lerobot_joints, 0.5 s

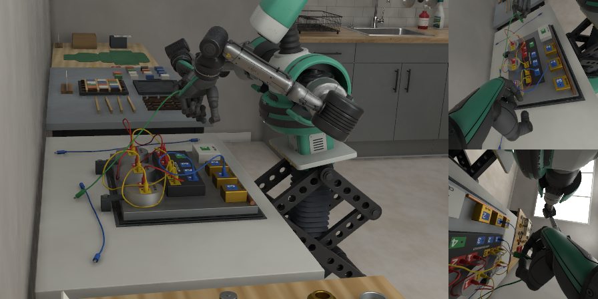R joints 76 62 -54 130 121 -53 -98, 389 -16 233, 51 61 -60, -75 66 3, 1, tips 17 34 106, 19 56 108, 7 45 64, -10 42 57, -21 42 52. L joints 88 82 -49 101 117 -104 -41, 401 370 262, -14 17 -98, -32 93 20, 11, tips 17 -28 106, 17 -66 108, 6 -43 74, -10 -41 66, -21 -39 60. Torso joints 195. Base. Camera 763 1915 680, -24 -93 -29, -97 24 4
{"right_j1.pos": 75.6, "right_j2.pos": 61.9, "right_j3.pos": -53.5, "right_j4.pos": 130.5, "right_j5.pos": 121.4, "right_j6.pos": -52.8, "right_j7.pos": -97.8, "right_grip.pos": 1, "right_thumb_x.pos": 17.5, "right_thumb_y.pos": 34.4, "right_thumb_z.pos": 106.2, "right_index_x.pos": 18.6, "right_index_y.pos": 55.7, "right_index_z.pos": 108.2, "right_middle_x.pos": 6.6, "right_middle_y.pos": 44.8, "right_middle_z.pos": 64.3, "right_ring_x.pos": -9.8, "right_ring_y.pos": 42.5, "right_ring_z.pos": 56.9, "right_little_x.pos": -21.4, "right_little_y.pos": 41.7, "right_little_z.pos": 51.8, "left_j1.pos": 88.1, "left_j2.pos": 82.0, "left_j3.pos": -48.7, "left_j4.pos": 101.1, "left_j5.pos": 116.8, "left_j6.pos": -103.9, "left_j7.pos": -41.5, "left_grip.pos": 12, "left_thumb_x.pos": 17.4, "left_thumb_y.pos": -28.4, "left_thumb_z.pos": 106.0, "left_index_x.pos": 17.4, "left_index_y.pos": -66.2, "left_index_z.pos": 107.9, "left_middle_x.pos": 5.9, "left_middle_y.pos": -43.5, "left_middle_z.pos": 73.8, "left_ring_x.pos": -9.6, "left_ring_y.pos": -40.6, "left_ring_z.pos": 66.0, "left_little_x.pos": -21.3, "left_little_y.pos": -39.0, "left_little_z.pos": 59.7, "t1.pos": 194.7, "forward.pos": 0.0, "left.pos": 0.0, "turn_left.pos": 0.0}

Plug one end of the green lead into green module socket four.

{"right_j1.pos": 65.7, "right_j2.pos": 61.0, "right_j3.pos": -61.5, "right_j4.pos": 128.3, "right_j5.pos": 114.1, "right_j6.pos": -45.9, "right_j7.pos": -108.4, "right_grip.pos": 0, "right_thumb_x.pos": 17.3, "right_thumb_y.pos": 39.4, "right_thumb_z.pos": 104.2, "right_index_x.pos": 19.6, "right_index_y.pos": 49.2, "right_index_z.pos": 104.7, "right_middle_x.pos": 6.6, "right_middle_y.pos": 44.8, "right_middle_z.pos": 64.2, "right_ring_x.pos": -9.9, "right_ring_y.pos": 42.4, "right_ring_z.pos": 56.8, "right_little_x.pos": -21.5, "right_little_y.pos": 42.0, "right_little_z.pos": 51.8, "left_j1.pos": 88.1, "left_j2.pos": 82.1, "left_j3.pos": -48.7, "left_j4.pos": 101.2, "left_j5.pos": 116.8, "left_j6.pos": -104.0, "left_j7.pos": -41.4, "left_grip.pos": 12, "left_thumb_x.pos": 17.4, "left_thumb_y.pos": -28.4, "left_thumb_z.pos": 106.0, "left_index_x.pos": 17.3, "left_index_y.pos": -65.8, "left_index_z.pos": 107.8, "left_middle_x.pos": 5.8, "left_middle_y.pos": -43.9, "left_middle_z.pos": 73.7, "left_ring_x.pos": -9.6, "left_ring_y.pos": -40.6, "left_ring_z.pos": 66.0, "left_little_x.pos": -21.2, "left_little_y.pos": -39.0, "left_little_z.pos": 60.0, "t1.pos": 194.4, "forward.pos": 0.0, "left.pos": 0.0, "turn_left.pos": 0.0}
